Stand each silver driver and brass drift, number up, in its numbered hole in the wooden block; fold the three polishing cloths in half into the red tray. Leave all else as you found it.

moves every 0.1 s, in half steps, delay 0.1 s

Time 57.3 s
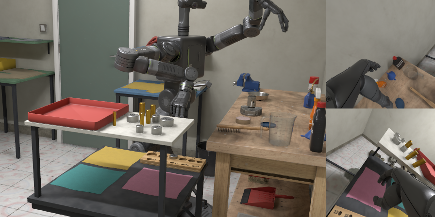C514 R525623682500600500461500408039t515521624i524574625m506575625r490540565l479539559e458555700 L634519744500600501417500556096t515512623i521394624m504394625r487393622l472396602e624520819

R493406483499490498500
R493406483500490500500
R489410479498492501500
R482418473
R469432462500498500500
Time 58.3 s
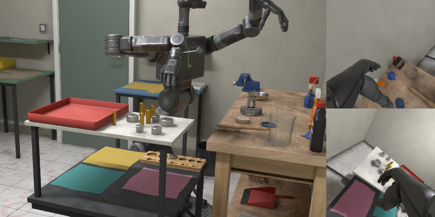C514 R511584662500600501468501405042t515518624i524575625m506575625r490540566l479539560e445541712 L634519744500600500417500556096t515512623i521394624m504394625r487393622l472396602e624520819

R457490421
R462496418498502501500
R464500415498502501500
R466502414498504501500
R466502414e524528472
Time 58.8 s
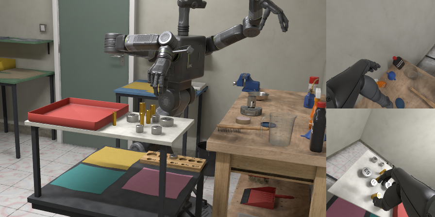C514 R500582640500600501465501406042t515518624i524575625m506575625r490540566l479539560e446541711 L634519744500600500417500556096t515512623i521394624m504394625r487393622l472396602e624520819

R466500414
R466500414497502499500
R466500414498504501500
R466500414498504501500
R466500414
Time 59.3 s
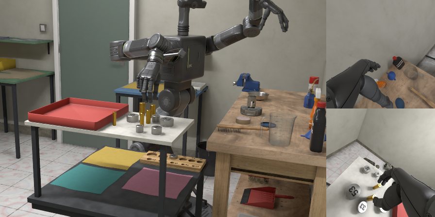C514 R490582617500600501463501407042t515518624i524575625m506575625r490540566l479539560e454549703 L634519744500600500417500556096t515512623i521394624m504394625r487393622l472396602e624520819

R468504417498502501500
R473514426498502501500
R481526447498502501500
R489538470
R495540487
